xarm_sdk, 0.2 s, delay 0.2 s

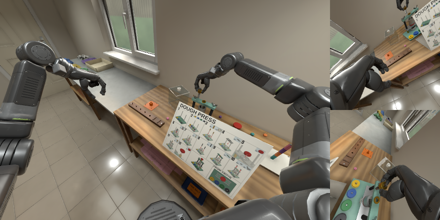R 573 -377 279, 1 1 -100, 93 36 1, 18, tips 15 30 124, 24 63 125, 6 63 125, -10 42 56, -22 42 51. L 587 175 338, 0 0 -100, -58 82 0, 27, tips 15 -26 125, 24 -68 125, 6 -68 125, -10 -40 66, -21 -39 59. Base. Head -15 42. Camera 76 -23 640, 71 -19 -68, -26 -97 0
right.set_servo_cartesian([573.0, -377.2, 278.7, 179.5, -0.3, 111.4])
right.set_gripper_position(157)
right.move_thumb(14.9, 30.5, 124.0)
right.move_index(23.7, 63.4, 125.2)
right.move_middle(5.7, 62.9, 125.3)
right.move_ring(-10.1, 42.5, 55.9)
right.move_little(-21.8, 41.8, 51.0)
left.set_servo_cartesian([587.0, 174.6, 338.3, -179.9, 0.0, -144.8])
left.set_gripper_position(239)
left.move_thumb(14.5, -25.9, 124.9)
left.move_index(23.6, -67.5, 125.4)
left.move_middle(5.9, -68.3, 124.9)
left.move_ring(-10.2, -40.0, 66.0)
left.move_little(-21.2, -39.3, 59.3)
base.move(0.0, 0.0, 0.0)
head.move(-15.0, 42.1)

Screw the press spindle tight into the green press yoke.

right.set_servo_cartesian([557.8, -418.1, 261.7, 179.7, -0.1, 115.0])
right.set_gripper_position(25)
right.move_thumb(16.9, 49.7, 117.6)
right.move_index(21.9, 52.8, 121.6)
right.move_middle(5.6, 53.9, 121.9)
right.move_ring(-10.6, 42.0, 56.4)
right.move_little(-21.1, 40.9, 51.6)
left.set_servo_cartesian([586.9, 174.5, 338.3, -179.9, 0.0, -144.8])
left.move_thumb(14.6, -26.0, 124.9)
left.move_ring(-10.3, -39.9, 66.0)
left.move_little(-21.5, -39.3, 58.6)
base.move(-0.1, 0.0, 0.0)
